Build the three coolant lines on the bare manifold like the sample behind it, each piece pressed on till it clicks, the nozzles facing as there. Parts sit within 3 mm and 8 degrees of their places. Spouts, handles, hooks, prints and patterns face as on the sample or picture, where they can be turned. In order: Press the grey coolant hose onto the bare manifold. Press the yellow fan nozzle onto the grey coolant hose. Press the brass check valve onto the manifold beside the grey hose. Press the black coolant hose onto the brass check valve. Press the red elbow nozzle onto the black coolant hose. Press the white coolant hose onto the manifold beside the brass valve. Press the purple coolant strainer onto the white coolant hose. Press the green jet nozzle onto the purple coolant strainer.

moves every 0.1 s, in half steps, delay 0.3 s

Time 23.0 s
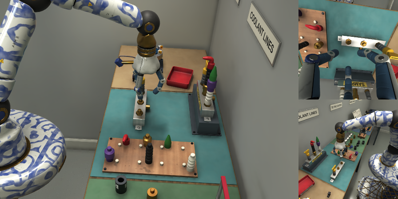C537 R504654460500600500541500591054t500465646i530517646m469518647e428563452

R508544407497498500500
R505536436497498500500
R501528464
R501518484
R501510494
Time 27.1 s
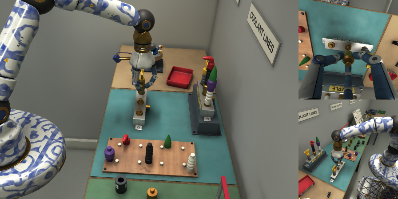C537 R500656486500600499540501592023t500480645i518510645m484509644e426568462

R499512498t500523487i471484479m529484479
R499526498t500524486i469483477m530483477
R500530500m531483477
R498528501t500524486i469482477
R497522500
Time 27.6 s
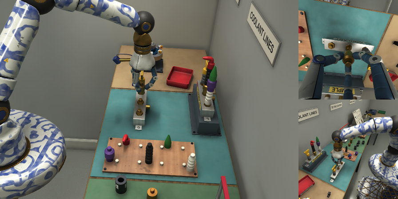C537 R500659485500600500540500592023t500480645i517510644m484509644e427569462

R499516498
R502514499
R500516500
R499518498
R499524498
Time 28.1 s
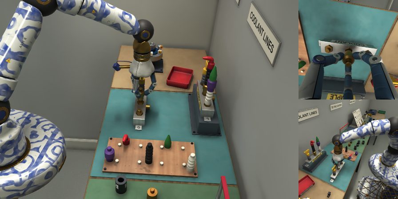C537 R500665485500600500540500592023t500480644i518510644m484509644e428571463

R500528500
R500532500
R500530500
hold
hold
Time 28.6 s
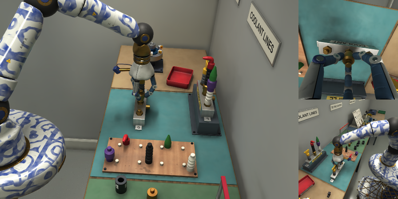C537 R500668485501600500540500592022t500480644i518510644m485509644e429571464

R500506500
R498494501e492500503
R498492501
hold
R500494500
hold
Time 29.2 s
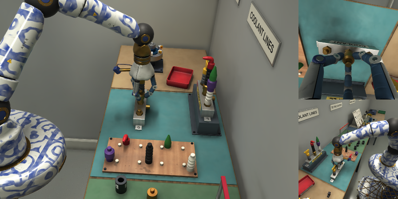C537 R500667485500600500540500592023t500480644i517510644m484509644e428572464

Rt500519490i476486484m524486484
R500498500t500507497i491495496m509495496
R500502500t500499500i500501500m500501500
R500504500t500499500i501501500m499501500
Rt500499500i501501500m499501500
Rt500498500i501501500m499501500
Rt500494500i505503500m493504500
Rt500487501i510506501m487508501
Rt500490501m489507501
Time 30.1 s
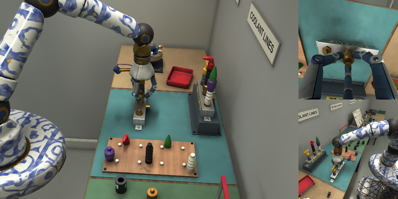C537 R500667486500600500540500592028t500477645i520511645m482510645e428572464

Ri506504501m494504501
R499496498t500502501i500500501m501500501
R499482498t500502500i496498500m504498500
R500466493t500512497i484491495m516491495
R504454462t500501500i498499500m502499500
